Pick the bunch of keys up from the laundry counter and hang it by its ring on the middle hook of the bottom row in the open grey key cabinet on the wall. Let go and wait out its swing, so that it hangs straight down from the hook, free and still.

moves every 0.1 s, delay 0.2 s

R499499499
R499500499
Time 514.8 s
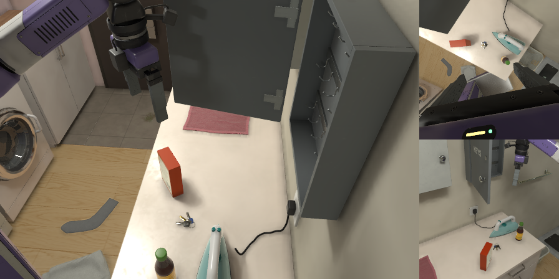C543 R469605394505600502559499419110e399574355

R499504499e501505500
R499508499e500510500
R499513499e500514500
R499517499e499518500
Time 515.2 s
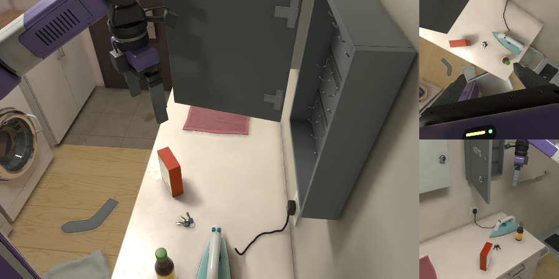C543 R469608394505600502559499419110e399577355

R498521499e499521501
R499521499e499522501
R499517499e500519500
R499516499e500517499
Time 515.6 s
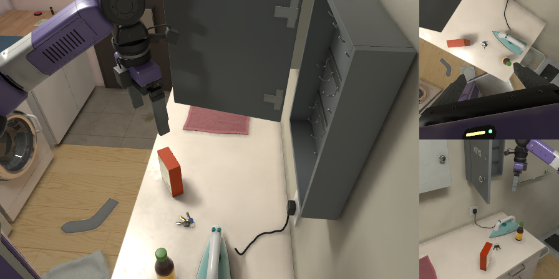C543 R469618394505600502559499419110e398586356

R499517499e500519499
R499518499e500520500
R499517499e500519500
R499516499e500518500
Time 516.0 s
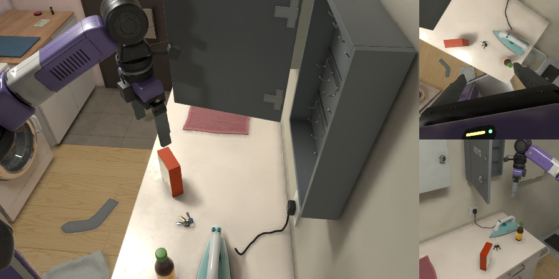C543 R469627394505600502559499419110e398594356

R499514499e501516499
R499515499e501517499
R499516499e501518499
R499518499e500519500
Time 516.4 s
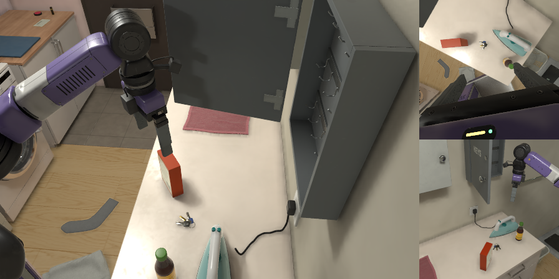C543 R469634394505600502559499419110e398602356

R499516499e500518500
R499516499e500517500
R499516499e500517500
R498515500e501516499
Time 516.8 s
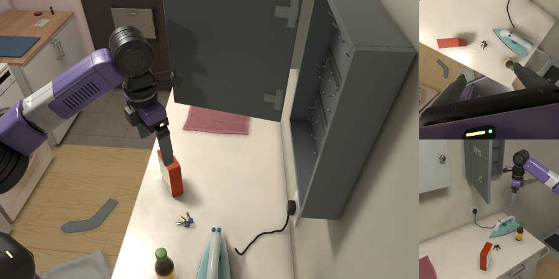C543 R469641394505600502559499419110e398610356

R499517499e501519499
R499519499e501521500
R499518499e501520500
R499517499e500519500
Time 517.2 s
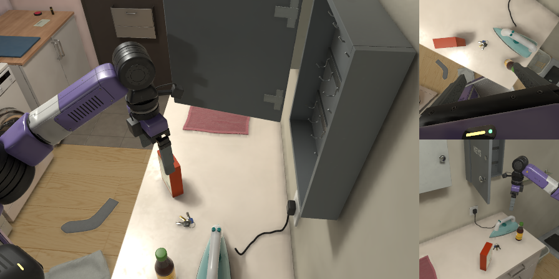C543 R469650394505600502559499419110e398618356

R499516499e500518500
R499516499e500517500
R499515499e501517499
R499516500e501518499
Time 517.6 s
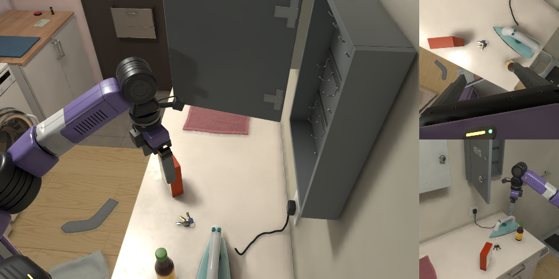C543 R469658394505600502559499419110e398626356

R499515499e502517499
R499511499e503514498
R499506499e502509498
hold
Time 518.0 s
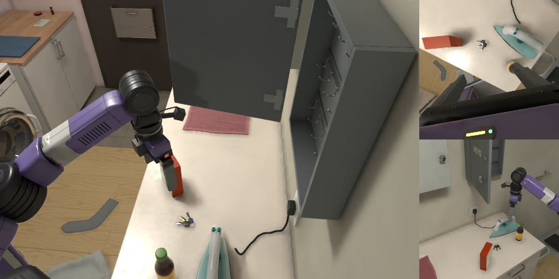C543 R469665394505600502559499419110e398633355

hold
hold
hold
hold
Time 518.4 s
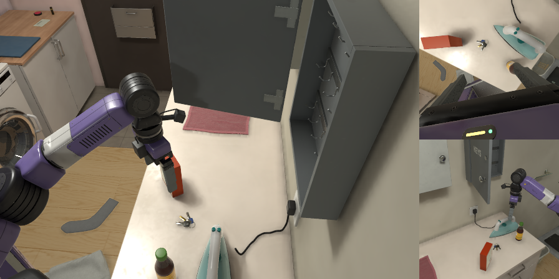C543 R469665394505600502559499419110e399634355

R500503499499496499500
R501509500498493498494e495504503
R501513500498490497500e491503505
R501515501498487497495e487503504
R502519501497485497500
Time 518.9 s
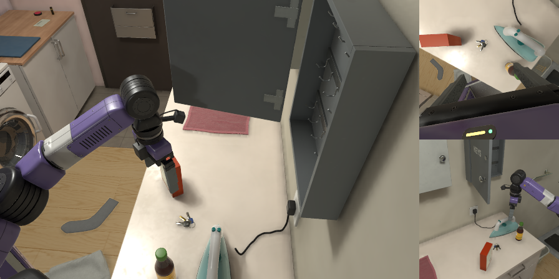C543 R469668394507600500565496424104e396635356

R502521501496483497495
R503522501497482498500
R503521502497482498496
R503521502497482499500
